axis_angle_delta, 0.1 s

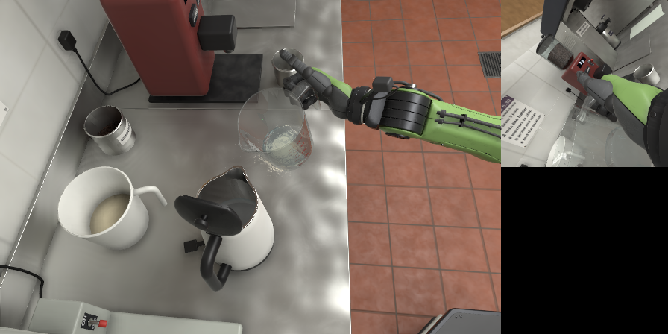R 695 -424 1181, 95 29 -13, 28 -96 -9, 0, tips 65 95 79, 22 44 61, 5 46 58, -12 43 51. Camera 635 7 1706, 15 -48 -87, -99 -10 -11

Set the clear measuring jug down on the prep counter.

position: 0.0 0.1 0.0; rotation: 0.77 0.58 -0.25 0.2; thumb: -0.2 0.0 0.0; index: 0.1 0.2 -0.4; middle: 0.0 0.1 -0.3; ring: 0.0 0.1 -0.2
